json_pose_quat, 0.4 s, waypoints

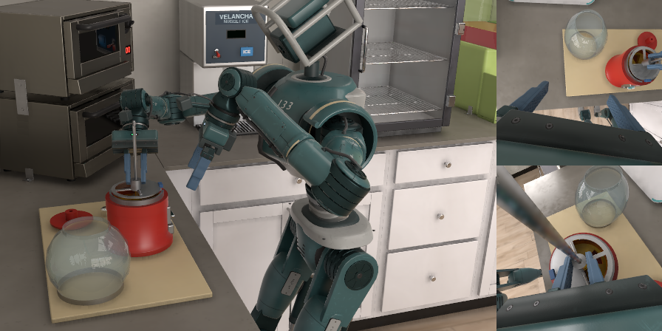R 482 2 1093, 11 63 -77, 98 -18 0, 25. L 397 253 1192, 41 -11 -90, -25 -97 0, 110. Base. Camera 692 1490 1672, -30 -89 -34, -95 31 2
{"right": {"position": [0.482, 0.002, 1.093], "rotation": [0.218, -0.721, -0.603, -0.262], "gripper": 0.025}, "left": {"position": [0.397, 0.253, 1.192], "rotation": [0.028, 0.968, -0.125, 0.217], "gripper": 0.110}, "base": [0.000, 0.000, 0.000]}

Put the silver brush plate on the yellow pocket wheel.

{"right": {"position": [0.482, 0.002, 1.090], "rotation": [0.220, -0.721, -0.602, -0.262], "gripper": 0.001}}
